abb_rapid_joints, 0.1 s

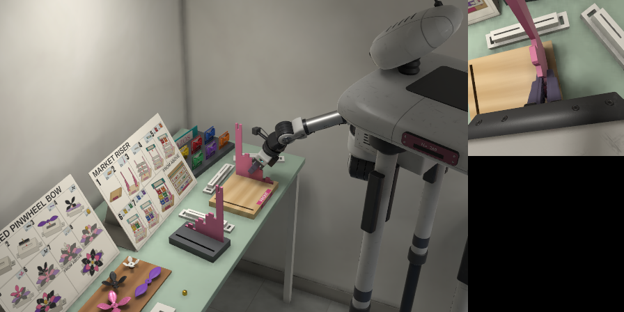R joints 72 92 -112 114 -118 41 37, 768 -93 844, 52 16 -84, 31 -95 1, 6. Torso joints 681. Base. Camera -504 1304 2113, 59 -60 -54, -72 -70 0
MoveAbsJ [72.1,92.0,-111.5,114.0,-117.9,41.1,36.9], vmax, fine, tool0;
g_MoveTo 5.5;
Set_torso [681.1];
Set_base [0.0,0.0,0.0];

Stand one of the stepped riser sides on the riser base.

MoveAbsJ [71.8,91.9,-111.6,113.6,-117.5,41.0,36.5], vmax, fine, tool0;
g_MoveTo 24.6;
